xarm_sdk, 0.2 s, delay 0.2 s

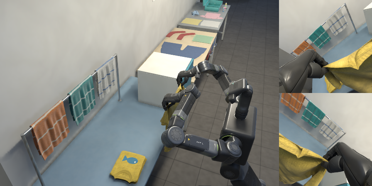R 421 -235 485, 23 2 -97, 97 4 23, 0, tips 15 40 124, 21 51 126, 4 48 126, -13 47 122, -28 49 109. L 421 39 486, 22 0 -97, -97 4 -22, 0, tips 12 -45 123, 22 -50 126, 3 -54 127, -13 -47 122, -28 -49 109. Base. Camera 82 1191 1439, 34 -74 -58, -91 -41 -2
right.set_servo_cartesian([420.9, -234.6, 485.3, 166.8, -0.4, 92.5])
right.set_gripper_position(0)
right.move_thumb(15.2, 39.6, 124.5)
right.move_index(21.2, 51.0, 125.9)
right.move_middle(4.4, 48.3, 125.8)
right.move_ring(-12.7, 46.5, 121.8)
right.move_little(-28.0, 49.3, 109.3)
left.set_servo_cartesian([420.5, 39.3, 485.6, -167.0, 0.4, -92.1])
left.set_gripper_position(0)
left.move_thumb(12.1, -45.4, 123.3)
left.move_index(22.1, -50.2, 125.7)
left.move_middle(3.4, -53.7, 127.3)
left.move_ring(-12.8, -47.4, 121.8)
left.move_little(-28.0, -48.8, 109.4)
base.move(0.0, 0.0, 0.0)

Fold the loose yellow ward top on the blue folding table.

right.set_servo_cartesian([417.0, -237.4, 441.2, 170.2, 0.0, 92.2])
right.move_thumb(22.1, 83.6, 97.1)
right.move_index(18.3, 23.4, 111.7)
right.move_middle(5.0, 34.8, 117.7)
right.move_ring(-12.6, 47.0, 121.8)
right.move_little(-27.9, 50.1, 109.3)
left.set_servo_cartesian([416.4, 37.0, 441.1, -170.3, 0.3, -91.8])
left.move_thumb(21.3, -86.4, 96.4)
left.move_index(17.7, -22.8, 110.8)
left.move_middle(5.2, -36.3, 118.1)
left.move_ring(-12.8, -48.1, 121.8)
left.move_little(-27.5, -49.6, 109.3)
base.move(0.0, 0.2, 0.0)
